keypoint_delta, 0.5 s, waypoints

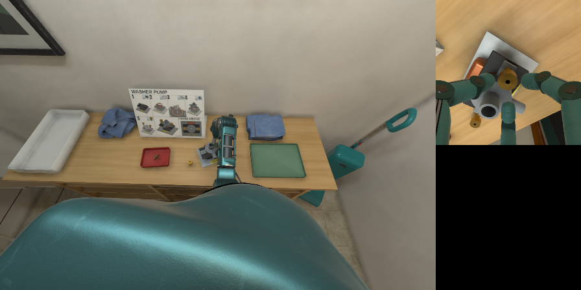R 11 754 461, 0 100 0, 39 -1 -92, 37, tips 0 -27 152, 23 13 153, -23 13 152. Base. Camera 885, 0 87 50, 100 0 0

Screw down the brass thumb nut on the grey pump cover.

R499500500494501467509501535t500509500i491495500m508495500 B500500500
